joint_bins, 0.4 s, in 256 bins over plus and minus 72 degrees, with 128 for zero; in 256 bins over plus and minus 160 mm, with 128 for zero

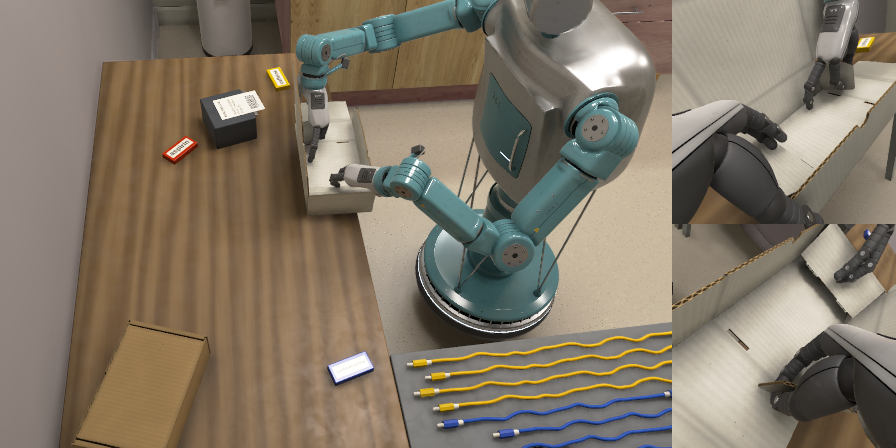R joints 65 31 -40 86 68 -94 -44, 564 -205 805, 0 -26 -96, 18 95 -26, 34, tips 13 46 122, 18 57 121, -11 133 113. L joints 48 13 -26 103 50 -83 14, 534 28 835, -19 -37 -91, -82 57 -6, 86, tips 15 3 124, 21 -97 126, 5 -99 125. Torso joints 189. Base. Camera 976 913 1940, -25 -57 -79, -94 33 6

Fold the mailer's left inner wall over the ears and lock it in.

128 128 128 128 128 128 128 51 128 128 128 128 128 128 128 128 128 131 136 124 125 144 130 89 223 129 128 128 128 128 128 128 129 128 128 128 128 128
